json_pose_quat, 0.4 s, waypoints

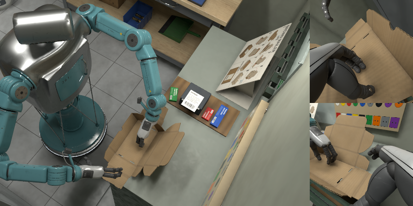R 519 -253 934, -2 65 -76, 97 19 14, 96, tips 15 -36 107, 21 130 107, 4 131 108. L 585 -36 867, 4 2 -100, -14 99 1, 42, tips 15 -18 124, 21 -73 124, 4 -75 125. Base. Camera 815 -506 2209, -19 43 -88, 85 52 8
{"right": {"position": [0.519, -0.253, 0.934], "rotation": [0.223, -0.577, -0.739, -0.266], "gripper": 0.096, "thumb": [0.015, -0.036, 0.107], "index": [0.021, 0.130, 0.107], "middle": [0.004, 0.131, 0.108]}, "left": {"position": [0.585, -0.036, 0.867], "rotation": [0.020, -0.071, 0.997, 0.006], "gripper": 0.042, "thumb": [0.015, -0.018, 0.124], "index": [0.021, -0.073, 0.124], "middle": [0.004, -0.075, 0.125]}, "base": [0.000, 0.000, 0.000]}

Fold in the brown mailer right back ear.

{"right": {"position": [0.533, -0.239, 0.903], "rotation": [0.273, -0.652, -0.629, -0.323], "thumb": [0.015, -0.035, 0.107]}, "left": {"position": [0.584, -0.033, 0.852], "rotation": [0.020, -0.069, 0.997, 0.020], "gripper": 0.047, "thumb": [0.015, -0.017, 0.125], "index": [0.021, -0.081, 0.126], "middle": [0.004, -0.077, 0.126]}}
